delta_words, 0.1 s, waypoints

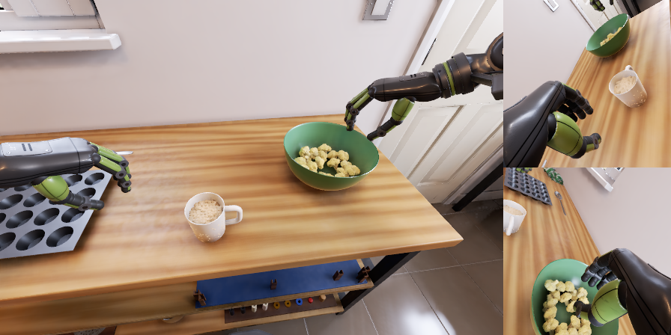R 239 242 380, -25 97 8, -85 -26 46, 32, tips 15 23 124, 21 70 125, 4 70 126, -12 71 122, -27 73 109. L -240 269 223, 14 97 19, -70 23 -68, 32, tips 15 -24 124, 21 -70 125, 4 -70 125, -12 -71 122, -27 -73 109. Base. Head -7 43. Camera 435, 0 68 73, 100 0 0

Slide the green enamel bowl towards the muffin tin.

R right 95 down 59 away 39 tipaway 3 ccw 18 tipleft 4t500500500i500500500m500500499r500500500l500500501 L right 120 down 18 away 86 tipaway 5 cw 18 tipright 1 close 1t500500500i500500500m500501499r500500500l500500500 B500500500 E501500
